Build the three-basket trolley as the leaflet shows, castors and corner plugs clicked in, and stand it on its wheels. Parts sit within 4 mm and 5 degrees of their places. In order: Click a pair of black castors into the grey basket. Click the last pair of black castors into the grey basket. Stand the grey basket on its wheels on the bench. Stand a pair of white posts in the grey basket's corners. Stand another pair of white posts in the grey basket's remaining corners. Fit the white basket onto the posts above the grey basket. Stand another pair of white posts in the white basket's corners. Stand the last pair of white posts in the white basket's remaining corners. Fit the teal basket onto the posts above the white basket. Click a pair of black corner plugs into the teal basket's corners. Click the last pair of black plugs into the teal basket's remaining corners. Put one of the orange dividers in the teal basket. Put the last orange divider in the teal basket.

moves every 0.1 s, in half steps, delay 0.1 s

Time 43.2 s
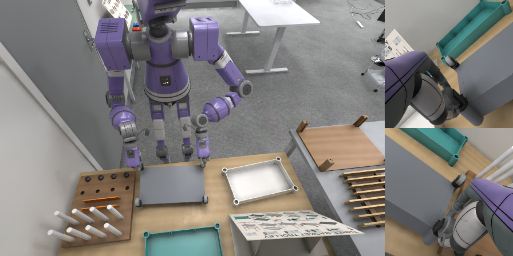C550 R431716368499598519506519402018t515524624i514569625m506545563r490543555e391675447 L512716374513599490493511599017t514474623i514429625m506455562r490457556e564659449

R491468548516496502500 L487468557522496500500
R492468546516496502500 L488468556521498502500
R494470541515496500500t504542482i508458480 L490472550521498502500
R494472536515496500500 L492472546523496503500
R496476526516496502500 L492476536523496501500
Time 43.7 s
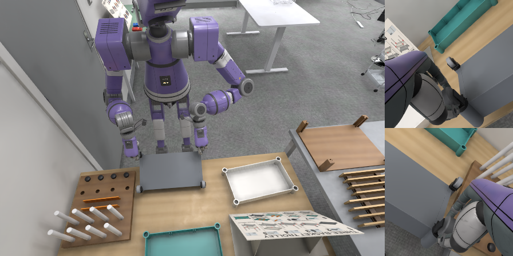C550 R428708380497595532509532406018t515524624i514569625m506545563r490543555e388674449 L509708388512599508491493599017t514474623i514429625m506455562r490457556e565658451

R497476518516498502500 L495476524522496500500
R501478503516498502500 L497478507523498503500e495500470
R503476488519498501500 L501478492524498504500e495498459
R507478466521498502500 L507480468527498502500
R511480446521498502500e515494405 L509480447527498502500
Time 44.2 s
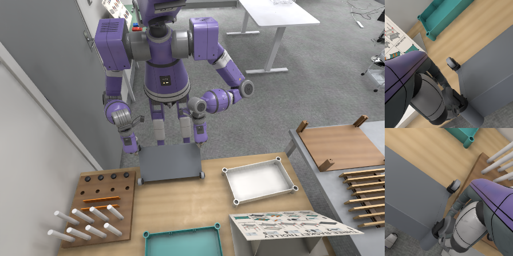C550 R427702384495589545511545411018t513524624i515570625m506545563r490543555e389674443 L508702394509596528489473596017t514474623i514429625m506455562r490457556e564658445

R511484435521498502500e499478392 L509484435529500503500
R511488431521500502500e485464388 L509488430529500503500
R510492433521500502500t507541482e490462399 L508494432529500503500
R510498433519500501500e497460406 L508500432529500503500e473484424
R511504431519500501500e503456413 L509504430529500503500e481468421
